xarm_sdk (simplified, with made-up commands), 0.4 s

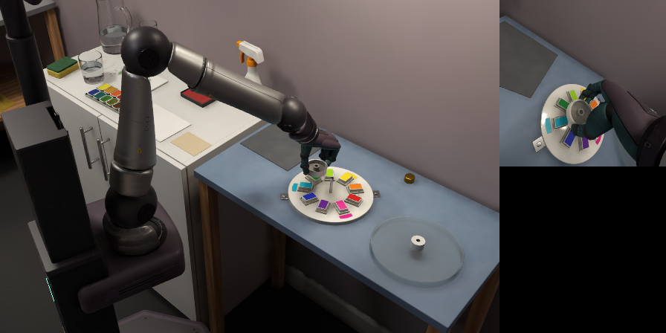R 540 -44 91, 0 0 -100, 99 12 0, 51, tips 14 13 124, 23 78 125, 6 79 125, -10 43 56, -22 42 51. Base. Camera -180 -966 1006, 39 68 -62, 87 -50 0
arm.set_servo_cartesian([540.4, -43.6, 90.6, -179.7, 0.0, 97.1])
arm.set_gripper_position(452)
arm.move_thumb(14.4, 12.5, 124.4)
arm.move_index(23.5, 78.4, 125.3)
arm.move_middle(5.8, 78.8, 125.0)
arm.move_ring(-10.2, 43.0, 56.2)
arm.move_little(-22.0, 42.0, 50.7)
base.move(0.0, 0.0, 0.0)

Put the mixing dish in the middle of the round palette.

arm.set_servo_cartesian([566.6, -79.3, 85.6, -180.0, 0.0, 97.2])
arm.set_gripper_position(322)
arm.move_thumb(15.5, 29.5, 122.4)
arm.move_index(22.6, 70.4, 124.3)
arm.move_middle(5.9, 70.3, 123.1)
arm.move_ring(-10.3, 43.2, 56.1)
arm.move_little(-21.5, 41.6, 51.0)
base.move(-0.2, 0.2, 0.0)
